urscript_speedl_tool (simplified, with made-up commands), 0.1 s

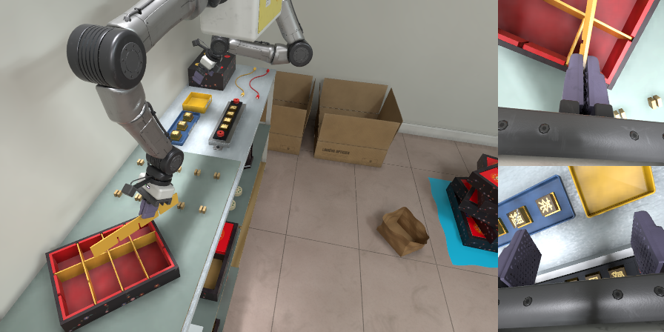R -169 642 1339, -43 89 14, 41 5 91, 94. L -250 702 601, -32 88 -35, -74 0 68, 2. Camera 835, 3 65 76, 100 -5 0

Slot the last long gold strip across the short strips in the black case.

right: speedl(in_tool([0.000, 0.000, 0.000, 0.00, 0.00, 0.00]), a=5)
right: rq_move(0)
left: speedl(in_tool([0.170, -0.102, 0.103, -0.22, 0.04, 0.43]), a=5)
left: rq_move(254)
